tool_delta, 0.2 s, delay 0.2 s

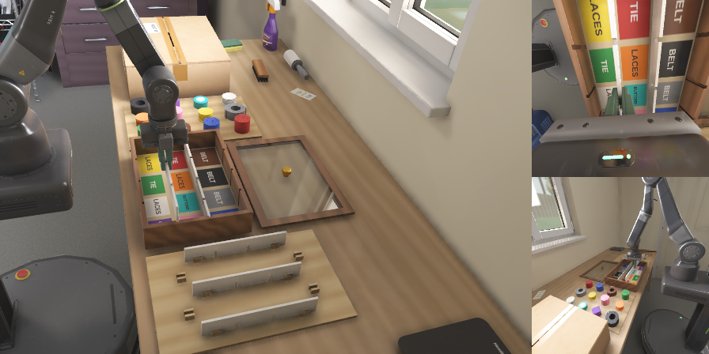R -201 751 980, 0 100 0, 96 0 30, 5. Base. Camera 853, 5 62 78, 100 -8 0

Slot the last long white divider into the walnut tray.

R500499517500500500495 B500500500
